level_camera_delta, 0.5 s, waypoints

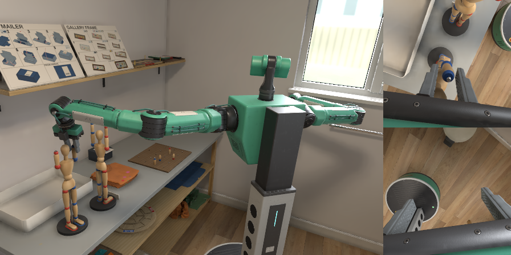R 713 647 1876, 0 100 0, 95 0 30, 110. L -482 546 1148, 6 97 24, 97 0 -23, 29. Base. Camera 927, 2 34 94, 100 -6 0

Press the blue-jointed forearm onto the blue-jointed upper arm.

R500500500500500500500 L512403502491499503500 B500500500
